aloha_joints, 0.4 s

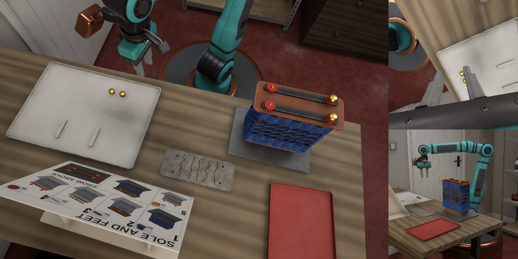R joints 38 -20 112 1 87 74, 374 -238 228, 0 2 -100, 93 -37 0, 36. Base. Camera 823 -96 826, -41 2 -91, -6 100 5
[0.659, -0.341, 1.963, 0.016, 1.527, 1.288, 0.32, 0.000, 0.000, 0.000]

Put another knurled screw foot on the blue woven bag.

[0.842, -0.270, 2.052, 0.001, 1.357, 1.008, 0.32, 0.000, 0.000, 0.000]
